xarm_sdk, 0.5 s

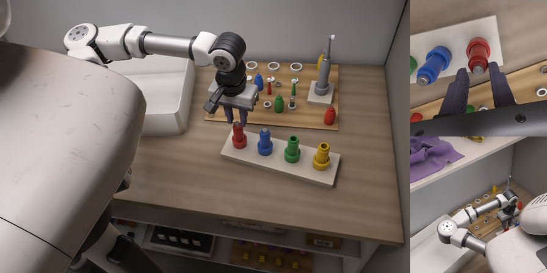R 566 -138 126, 0 -1 -100, 0 100 -1, 27. Base. Camera 52 -391 800, 51 36 -78, 40 -90 -16
arm.set_servo_cartesian([565.7, -138.2, 126.3, -179.5, 0.3, 180.0])
arm.set_gripper_position(205)
base.move(0.0, 0.0, 0.0)

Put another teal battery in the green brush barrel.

arm.set_servo_cartesian([659.4, -110.3, 131.3, -179.5, 0.3, 180.0])
arm.set_gripper_position(228)
base.move(-0.2, 0.1, 0.0)
